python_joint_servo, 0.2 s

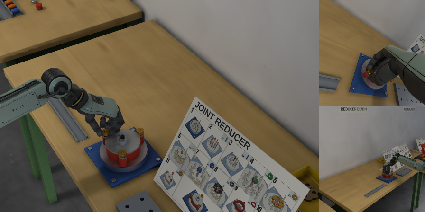R joints -30 -4 102 -10 -63 18, 496 228 914, -1 0 -100, 97 25 -1, 12, tips 13 42 147, 32 70 149, 8 75 149, -13 52 67. Torso joints 825. Base. Camera 616 -889 1975, 4 75 -66, 100 -5 0
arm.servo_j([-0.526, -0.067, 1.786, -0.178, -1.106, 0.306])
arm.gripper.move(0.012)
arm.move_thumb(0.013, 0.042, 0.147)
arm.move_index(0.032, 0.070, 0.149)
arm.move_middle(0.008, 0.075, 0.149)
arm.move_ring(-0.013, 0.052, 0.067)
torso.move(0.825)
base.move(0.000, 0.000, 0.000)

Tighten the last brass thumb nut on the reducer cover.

arm.servo_j([-0.599, -0.044, 1.763, -0.369, -1.194, 0.635])
arm.gripper.move(0.000)
arm.move_thumb(0.029, 0.079, 0.130)
arm.move_index(0.027, 0.055, 0.142)
arm.move_middle(0.006, 0.054, 0.140)
